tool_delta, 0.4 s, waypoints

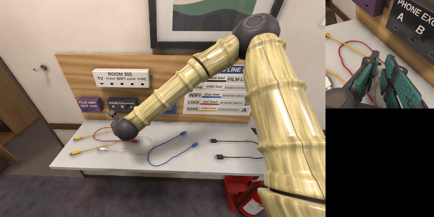R -235 465 490, -46 57 68, 83 1 55, 14. Head -7 36. Camera 573, 0 59 81, 100 0 0

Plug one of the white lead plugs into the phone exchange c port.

R501526470453519526486
